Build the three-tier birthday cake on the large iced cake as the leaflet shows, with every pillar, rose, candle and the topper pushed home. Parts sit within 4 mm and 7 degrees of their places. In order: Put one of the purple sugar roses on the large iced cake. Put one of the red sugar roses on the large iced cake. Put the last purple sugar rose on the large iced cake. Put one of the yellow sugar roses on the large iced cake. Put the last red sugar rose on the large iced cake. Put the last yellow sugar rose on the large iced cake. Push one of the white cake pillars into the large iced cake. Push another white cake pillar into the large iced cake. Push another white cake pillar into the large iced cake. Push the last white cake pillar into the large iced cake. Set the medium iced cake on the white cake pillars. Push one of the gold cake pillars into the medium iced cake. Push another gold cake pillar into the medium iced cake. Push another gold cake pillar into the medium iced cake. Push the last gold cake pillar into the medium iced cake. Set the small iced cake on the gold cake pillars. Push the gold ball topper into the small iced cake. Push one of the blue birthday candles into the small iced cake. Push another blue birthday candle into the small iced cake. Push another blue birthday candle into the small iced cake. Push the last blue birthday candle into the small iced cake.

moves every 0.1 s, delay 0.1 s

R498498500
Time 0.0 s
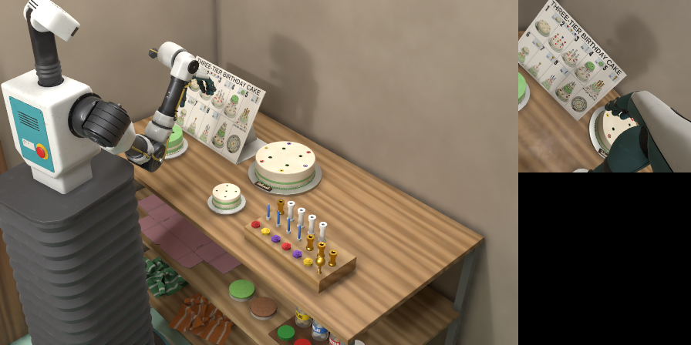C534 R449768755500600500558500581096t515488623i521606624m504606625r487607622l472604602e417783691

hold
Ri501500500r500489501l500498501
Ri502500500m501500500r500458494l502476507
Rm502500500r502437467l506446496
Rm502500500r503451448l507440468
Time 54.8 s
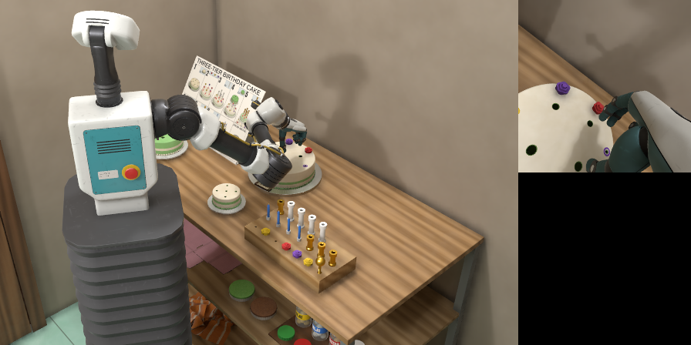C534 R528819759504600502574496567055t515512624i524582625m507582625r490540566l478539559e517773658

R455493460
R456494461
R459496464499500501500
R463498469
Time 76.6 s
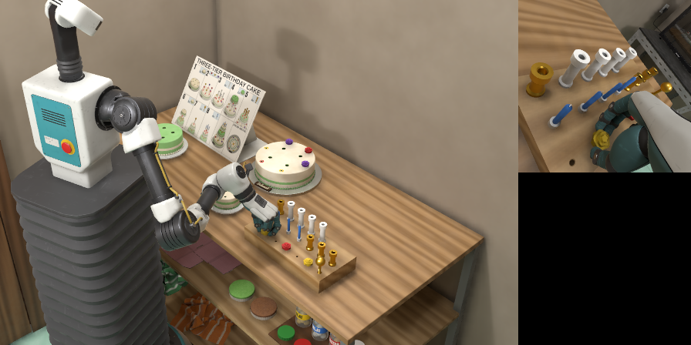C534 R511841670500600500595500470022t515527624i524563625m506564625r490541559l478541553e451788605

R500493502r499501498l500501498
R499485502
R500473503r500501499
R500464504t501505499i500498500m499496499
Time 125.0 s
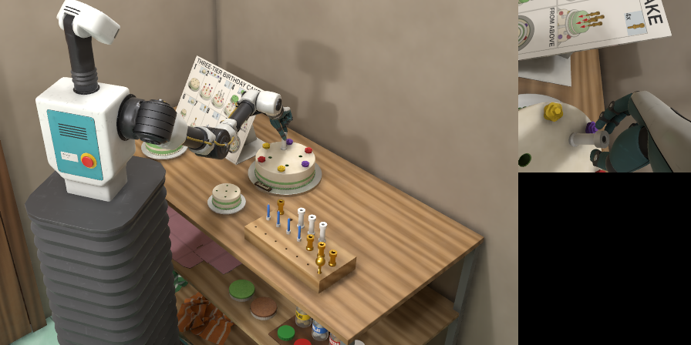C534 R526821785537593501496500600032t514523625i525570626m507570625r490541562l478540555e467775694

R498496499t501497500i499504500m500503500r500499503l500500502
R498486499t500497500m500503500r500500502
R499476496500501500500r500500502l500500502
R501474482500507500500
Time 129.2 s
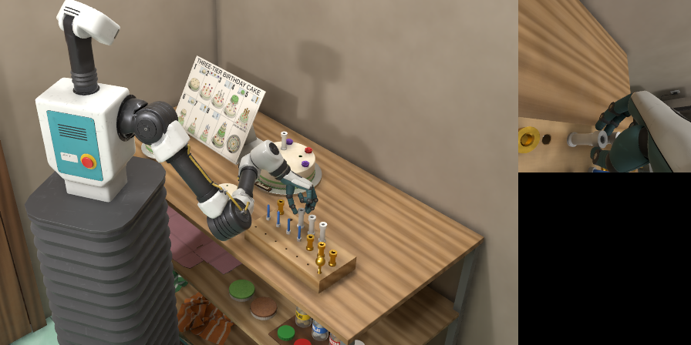C534 R539829680508593464598500522020t515528625i524563626m507563626r490540566l479539559e484788616

R499499501t500500499i500498499m500494499
Rt501505499i499496499m500498499
Rt502511497i499495498m499498498r500500498l500500498
Rt502515496i499494498m499497498r500500497
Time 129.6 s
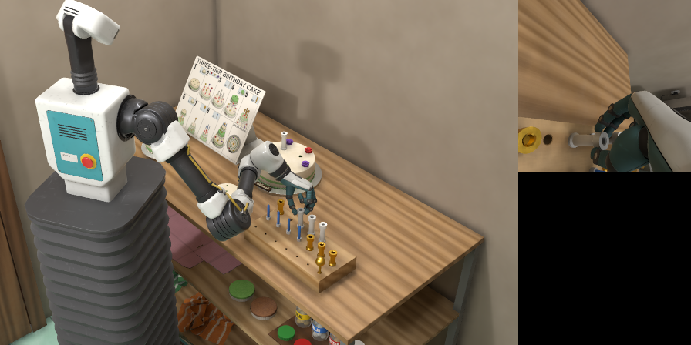C534 R539829680509593464598499522019t515527625i524561626m507561626r490540566l479539559e484788616

Rm500495498r500500497l501500497
R499494501t501510497m500496498r500500497
R499485501t501508498i499494498m500497499r500500497l501501497
R499474501t501507499i499495499r500500497
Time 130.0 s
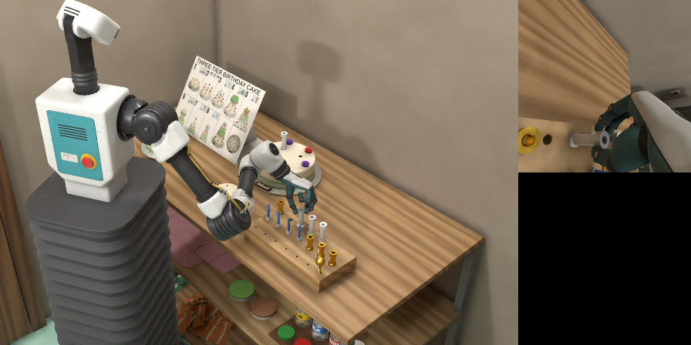C534 R539827680509593464598499522017t515529624i524561626m506562625r490540562l479539556e485787615

R499466500t501507499i499496499m500498499r500500497l500500498
R500461509499497500500t501506499r500501498l500501498
R500460523499492500500
R500466539500488501500r499502500l500501500
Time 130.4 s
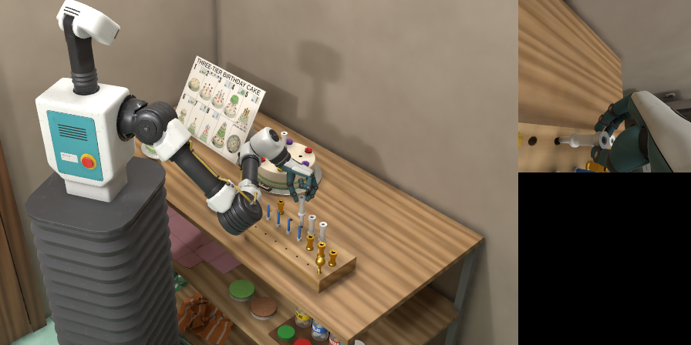C534 R539813683510593464597499526018t515528625i524561626m506562625r491540559l479541553e493781617

R500474549500485501500
R500481554500483500500m500499500l500500501
R500486556500482499500
R500489556500482499500t500505499
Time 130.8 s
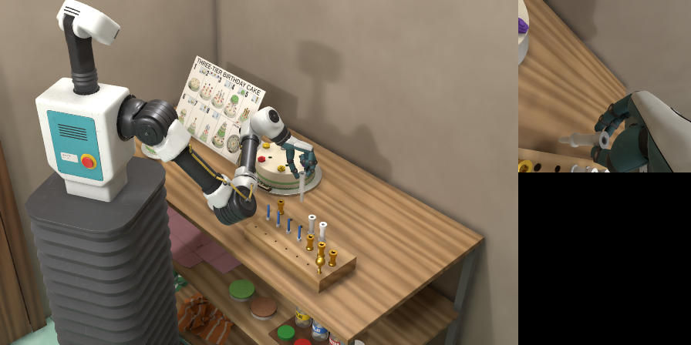C534 R540804704517593467588500547018t515528625i524561626m506562625r490542559l478541554e485790639

R501491555500482499500
R501493555500481500500m500498499r500500501l500499501
R500494555501481500500i500497499
R500496555501481500500
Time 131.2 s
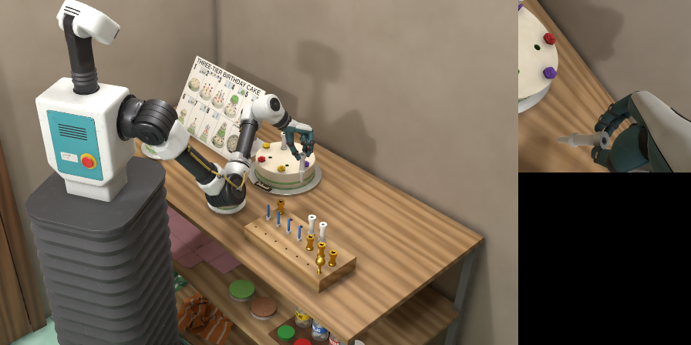C534 R540802727525593472574501568018t514528625i524561626m506562625r490542560l478540555e479791660

R500497555501481499500t501506499l501500500
R501499554501482499500
R501501554501482499500
R501503551501482500500
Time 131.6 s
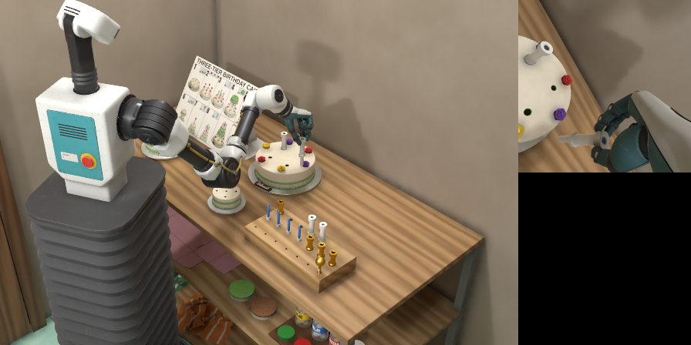C534 R541802750532593480554500584018t514528625i524561626m506562625r490542560l479540555e475786676

R500504547501483500500
R500506541501486500500
R500508534501488500500
R500510525501491500500
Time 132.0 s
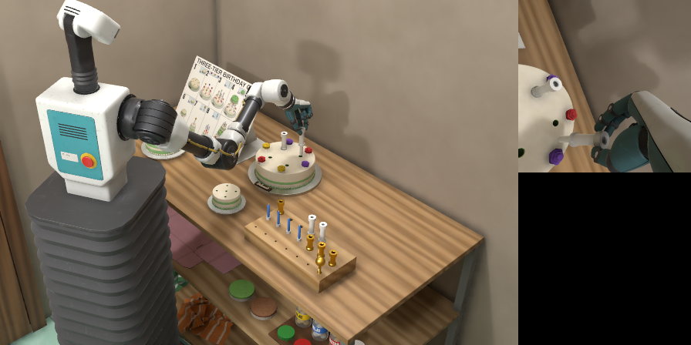C534 R541804768535593487535500594018t514529625i524561626m506562625r490542560l479540555e473777688

R500512517501494500500
R499510509
R500504503
hold
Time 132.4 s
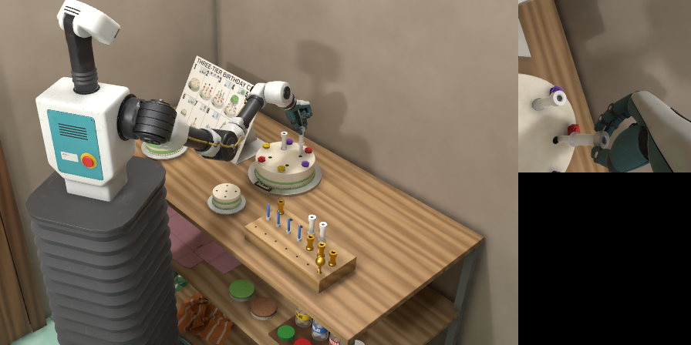C534 R542809773535593489530500595018t514529625i524561626m506562625r490542560l479540555e473775691

R499498498500499500500
hold
Rt502505499i499496499
hold
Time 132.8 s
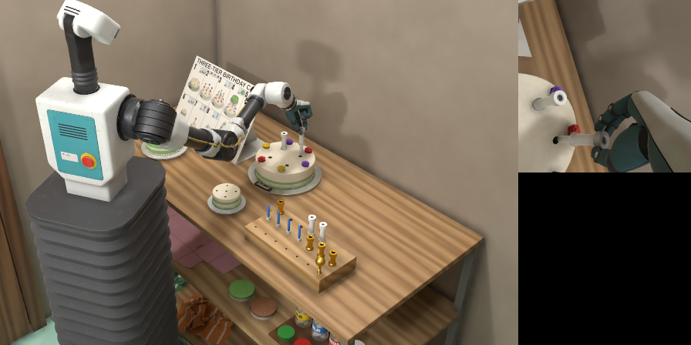C534 R542808773535593489529500596018t514529625i524561626m506562625r490542560l479540555e473775691

hold
hold
R498498497
hold
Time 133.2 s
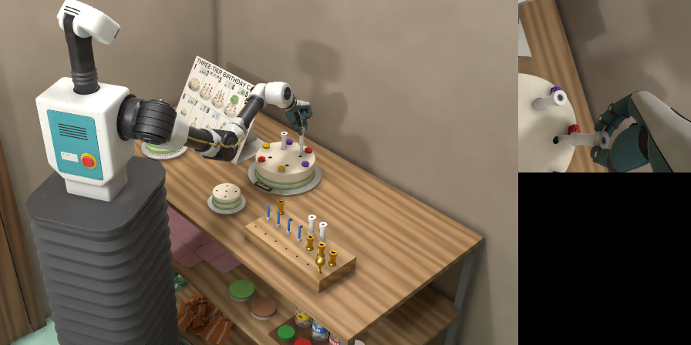C534 R542809773535593489529500596018t515528625i524561626m506562625r490542560l479540555e473775691

hold
hold
R500500501499500501500
R500502502497500502500
R499505502
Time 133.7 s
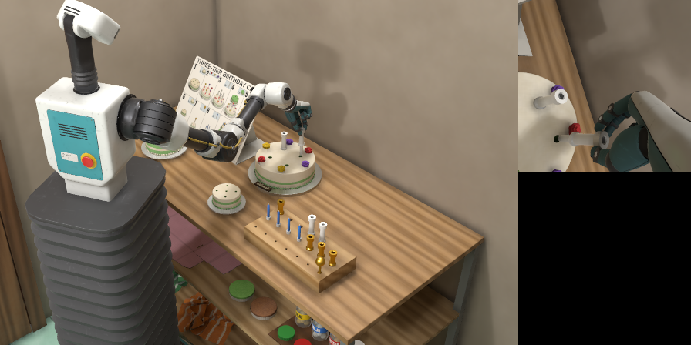C534 R542809773535593488529501596018t515528625i524561626m506562625r490542560l479540555e473774692

R498506501
hold
R499500498
hold
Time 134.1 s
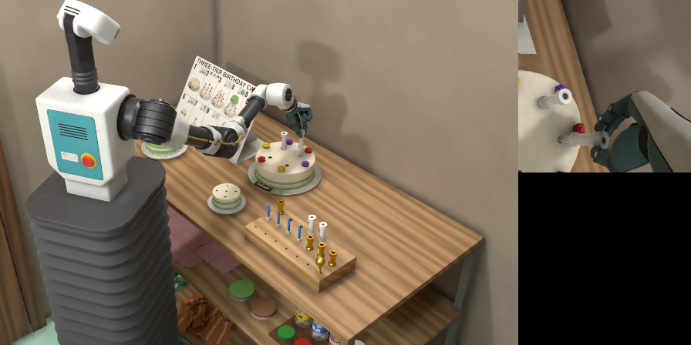C534 R542812773534593487529503596018t515528625i524561626m506562625r490542560l479540555e473773692

hold
hold
R498509500
R498520500
